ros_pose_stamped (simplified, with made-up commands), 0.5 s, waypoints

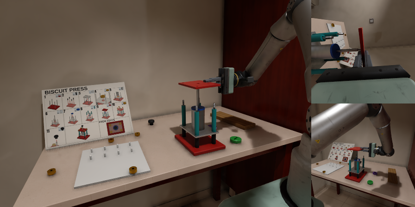R 533 -70 271, 2 100 -1, -1 1 100, 8. Base. Camera -114 386 387, 92 -31 -24, -34 -94 -6
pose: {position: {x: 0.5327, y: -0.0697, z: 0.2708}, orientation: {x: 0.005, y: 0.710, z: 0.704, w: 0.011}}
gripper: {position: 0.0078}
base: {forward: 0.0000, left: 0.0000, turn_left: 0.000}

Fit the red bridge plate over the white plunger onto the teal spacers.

pose: {position: {x: 0.5320, y: -0.0692, z: 0.2518}, orientation: {x: 0.006, y: 0.708, z: 0.707, w: 0.010}}
gripper: {position: 0.0001}
base: {forward: 0.0000, left: 0.0001, turn_left: 0.000}
